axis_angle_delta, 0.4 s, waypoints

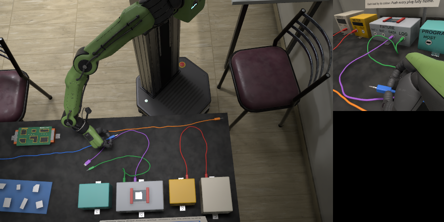R 120 -575 26, 27 55 -79, 87 -49 -5, 0, tips 18 35 106, 19 56 108, 7 44 63, -10 42 56. Base. Camera 630 -715 1471, -26 27 -93, 75 67 -2

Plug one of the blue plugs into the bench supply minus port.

position: 0.7 0.2 0.6; rotation: 0.97 -0.24 0.00 1.6; gripper: 0.0; thumb: 0.1 0.9 -0.5; index: 0.2 -1.0 -0.6; middle: 0.0 0.1 0.0; ring: 0.0 0.1 -0.1
base: 0.0 0.0 0.0
